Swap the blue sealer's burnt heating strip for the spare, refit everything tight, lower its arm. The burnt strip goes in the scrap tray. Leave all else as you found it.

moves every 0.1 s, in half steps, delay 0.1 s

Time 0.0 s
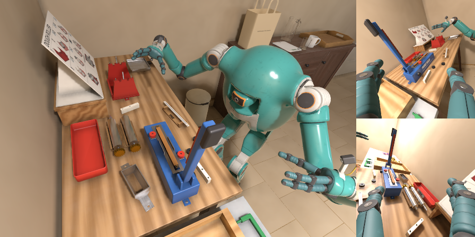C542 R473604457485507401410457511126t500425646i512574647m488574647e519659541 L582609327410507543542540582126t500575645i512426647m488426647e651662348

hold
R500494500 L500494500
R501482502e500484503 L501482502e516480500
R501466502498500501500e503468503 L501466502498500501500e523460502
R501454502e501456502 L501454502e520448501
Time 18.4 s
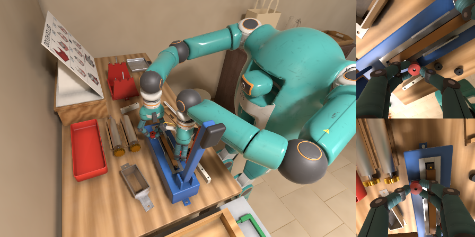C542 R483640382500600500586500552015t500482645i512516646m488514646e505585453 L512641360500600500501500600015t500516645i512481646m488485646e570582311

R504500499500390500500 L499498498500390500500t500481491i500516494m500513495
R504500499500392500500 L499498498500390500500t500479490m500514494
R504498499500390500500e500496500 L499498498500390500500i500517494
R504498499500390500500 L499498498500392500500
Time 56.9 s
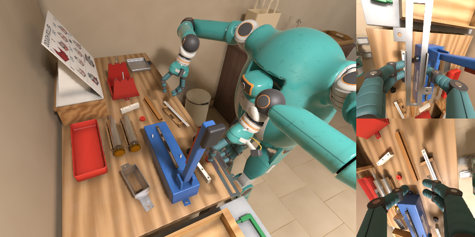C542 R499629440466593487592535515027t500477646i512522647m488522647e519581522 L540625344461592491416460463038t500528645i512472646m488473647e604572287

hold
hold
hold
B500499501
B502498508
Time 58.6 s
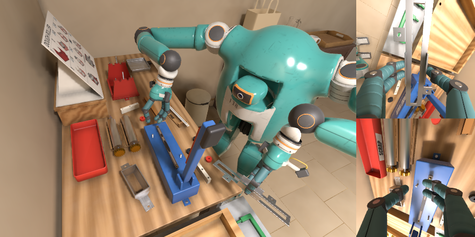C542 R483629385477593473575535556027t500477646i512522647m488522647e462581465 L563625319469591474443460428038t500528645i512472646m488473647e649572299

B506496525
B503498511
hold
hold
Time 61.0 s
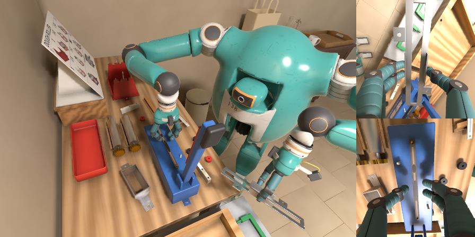C542 R497637374500600500592500539027t500478646i512522647m488522647e460588438 L567625317471591472447460425038t500528645i512473646m488473647e652572301

R500526500
R500514500
hold
hold
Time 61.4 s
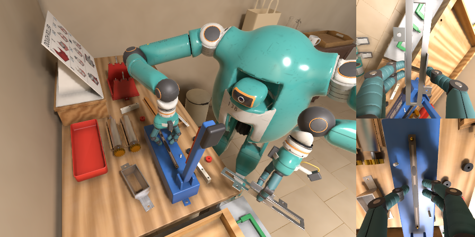C542 R497642374500600500592500540026t500478646i512521647m488521647e461591439 L567625317471591472447460425038t500528645i512473646m488473647e652572301

Rt500505500i500495500m500496500
Ri500494500m500495500
Rt500506500i500494500m500495500
Rt500506500i500494500m500495500
Rt500506500i500494500m500495500
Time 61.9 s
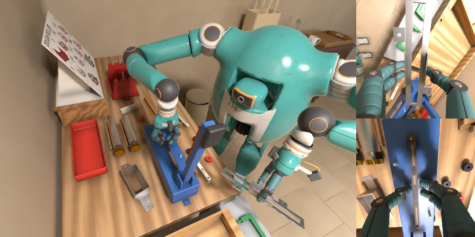C542 R497642374500600500592500540013t500485646i512515647m488516647e461590439 L567625317471591472447460425038t500528645i512473646m488473647e652572301

Rt500506500i500494500m500495500
Rt500500499i500496499m500495500
Rt500502499m500499500
Rt500507497i500494497m500497498
Rt500511496i500493497m500495497
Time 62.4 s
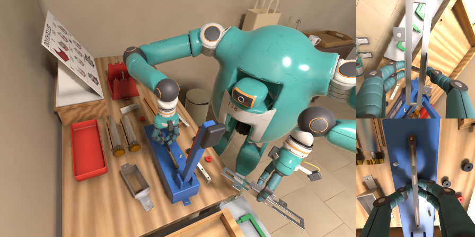C542 R497641374500600500592500540009t500485646i512511647m488512647e461590439 L567625317471591472447460425038t500528645i512473646m488473647e652572301

Rt500513495i500491497m500493497
hold
hold
R501490502i500490496
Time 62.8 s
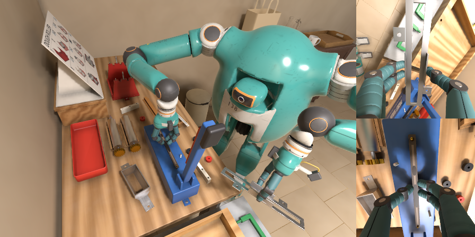C542 R496641374500600500592500540007t500487646i512511647m488512646e461590439 L567625317471592472447460425038t500528645i512473646m488473647e652572301

R498476501498500501500
R486464502495500510500t500509496i500492496m500495498
R469460504492500518500i500494498
R441466506490500525500t500506497i500494498m500497499
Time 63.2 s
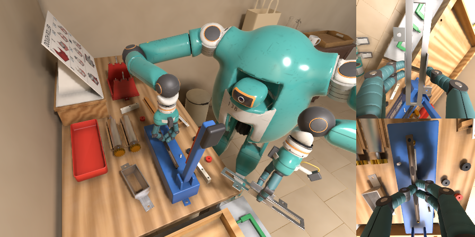C542 R494636374495600497592506540000t500494643i512506645m488507644e459586440 L568625317471592472447460425038t500528645i512473646m488473647e652572301

R419478507488500529500
R407490509488500529500
R402498509488500526500t500499503i500500502m500500503
R400500507492500521500
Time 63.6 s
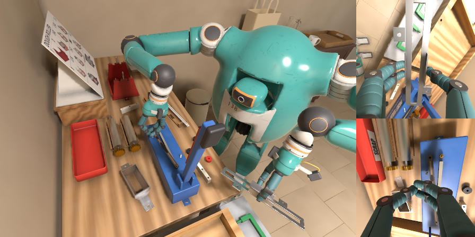C542 R476632375475596489588528538000t500496643i512504645m488506644e458580450 L567625317471591472447460425038t500528645i512473646m488473647e652572301

R402500509493500514500m500499501
R402500509t500501499i500498499
R409500508t500505498i500494498m500495498
R447500504t500509496i500492497m500493497
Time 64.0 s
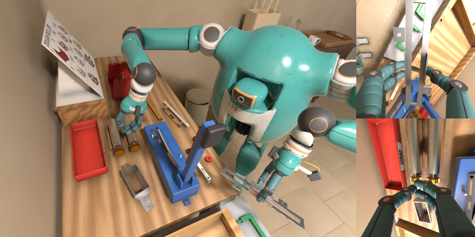C542 R454631377467593485586536537000t500495645i512505646m488505646e458576460 L567625317471591472447460425038t500528645i512473646m488473647e652572301

Rt500503499i500496499m500497499
Rt500501499i500498499m500499499
R500500500t500501500m500499500
Rt500502499
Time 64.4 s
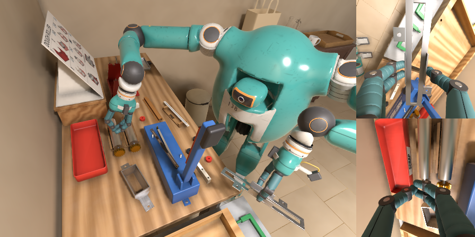C542 R450631377467593485586536537000t500495645i512503647m488504646e458576460 L568625317471592472447460425038t500528645i512473646m488473647e652572301

R502500499
R523500490503498492500t500499500i500501500m500502500
R550498478508496482500t500492500i500508500m500508500
R572498467513496475500t500487500i500513500m500512500
